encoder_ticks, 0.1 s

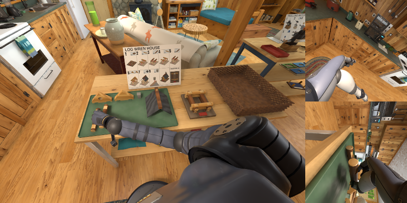R joints 21 12 -44 97 -16 -49 -20, 618 -54 47, 73 -35 -59, 49 86 10, 10, tips 15 28 124, 15 64 125, 6 43 70, -10 40 61, -21 40 55. L joints -37 100 77 129 63 -104 160, 485 384 507, 89 -7 -45, 6 -96 28, 96, tips 15 12 123, 21 -106 124, 4 -106 125, -13 -107 122, -28 -104 102. Torso joints 710. Base. Head -36 48. Camera 133 -76 622, 53 -37 -76, -58 -81 -1
2292,2181,1543,3149,1869,1495,1817,10,15,28,124,15,64,125,6,43,70,-10,40,61,-21,40,55,1626,3190,2925,3520,2761,862,3864,96,15,12,123,21,-106,124,4,-106,125,-13,-107,122,-28,-104,102,710,0,0,2048,1642,2595

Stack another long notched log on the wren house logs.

2318,2223,1573,3235,1956,1384,1801,0,16,44,120,17,50,121,6,43,67,-10,40,58,-20,40,54,1626,3191,2925,3521,2761,861,3865,96,15,12,123,21,-106,124,4,-106,125,-13,-107,122,-28,-104,102,710,0,0,2048,1642,2595
